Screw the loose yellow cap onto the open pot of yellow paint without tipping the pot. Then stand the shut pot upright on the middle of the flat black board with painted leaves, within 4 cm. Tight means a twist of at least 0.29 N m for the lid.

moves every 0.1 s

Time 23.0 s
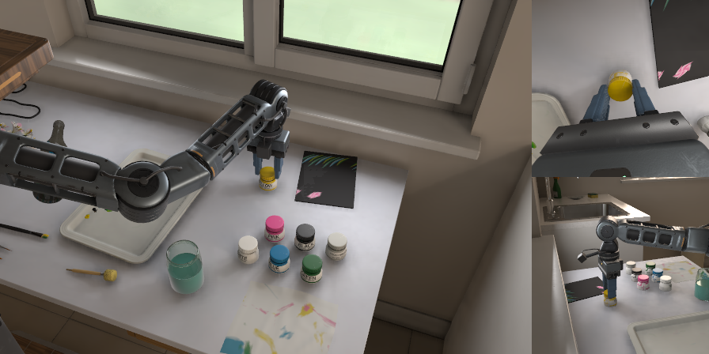C543 R499722492501600501596500472041e438673426

R499501499499501501511
R499500499
R499500499500500500500
hold
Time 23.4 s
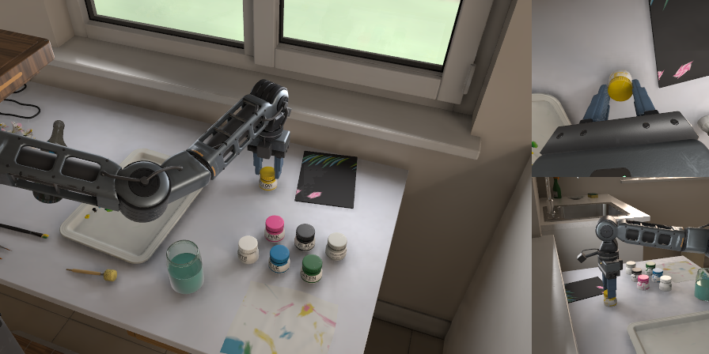C543 R499722492500600501596500471043e438673426

hold
hold
R498497500500498500500
R498492500500490500500
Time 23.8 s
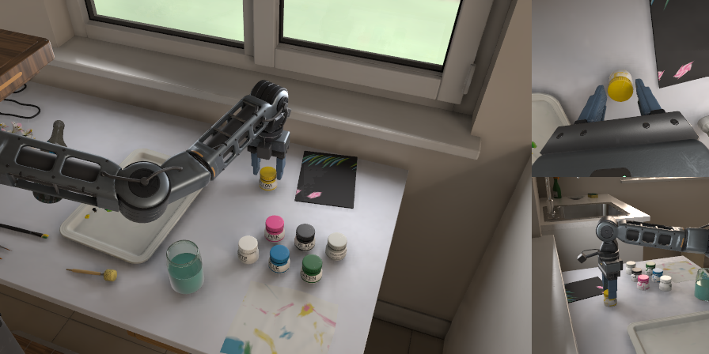C543 R499722492500600500596500472052e438673426

R499487499500479500466
R500490499500466500500e503488498
R499495499500456500500e503489498
R499498500500453500500e502492499
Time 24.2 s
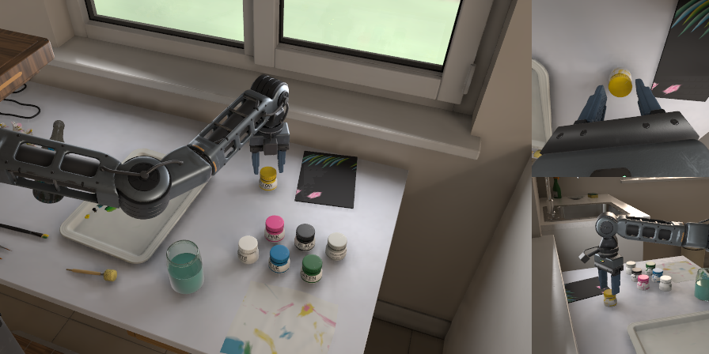C543 R499719492500600500598500520052e439669426

R499498500500452500500
R499498500500451499500e502493499
R499498500501452500500
R499498499501451500500e502493498
